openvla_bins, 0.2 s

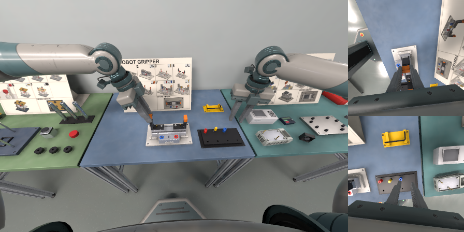R 288 12 540, 0 68 74, 98 15 -14, 33. L -109 4 511, 31 63 71, -3 -74 67, 26. Base. Camera 524, 0 -67 -74

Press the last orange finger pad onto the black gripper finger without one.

128 128 128 128 128 128 65 128 129 129 128 128 128 0 128 128 128
